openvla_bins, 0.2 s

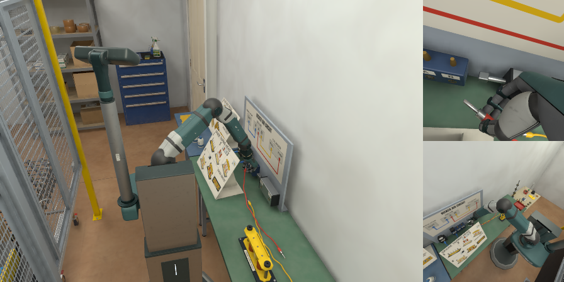R 217 178 1802, -37 60 71, 90 43 11, 9, tips 15 33 125, 23 56 125, 7 57 125. Base. Camera 1234, 0 -86 -52

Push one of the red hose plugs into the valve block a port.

121 114 157 130 141 153 0 128 128 128 128 128 128 128 128 128 128 128 128
